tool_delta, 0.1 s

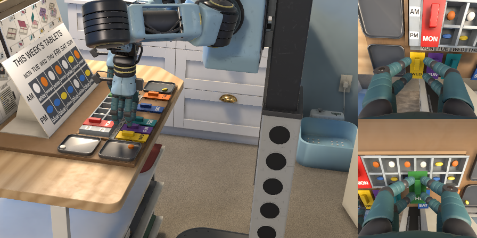R -161 628 1511, 1 100 0, 19 -1 98, 9, tips 19 -12 130, 19 13 130, -19 13 130, -19 -11 131. L -129 639 1323, -1 100 1, 16 0 99, 22, tips 19 19 131, 19 -19 131, -19 -19 131, -19 19 131. Base. Camera 1492, 2 43 90, 100 -3 0

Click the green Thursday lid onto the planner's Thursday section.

R528474513501501500491t500510496i500482492m500484493r500517492 L491497511500499500499t500500500i500500500m500501500r500500500 B500500500
